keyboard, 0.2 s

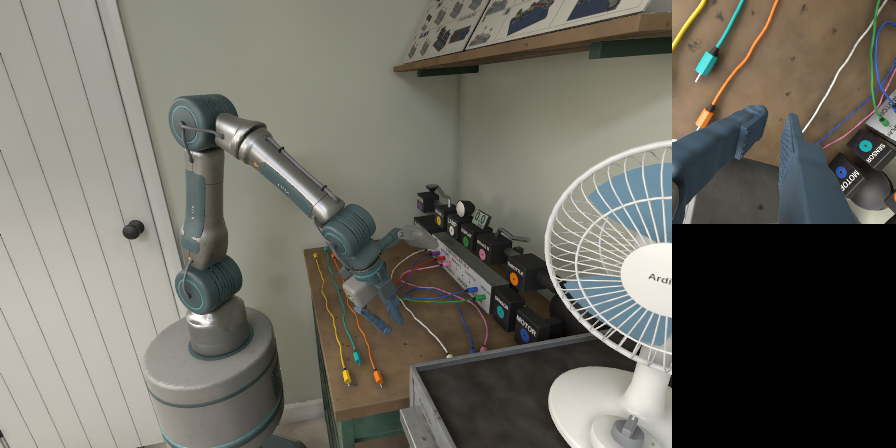R 92 475 659, 35 92 17, 80 -38 47, 19. Base. Camera 568, -3 35 94, 100 7 0

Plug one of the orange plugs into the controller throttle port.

> a37 f9 s35 e12
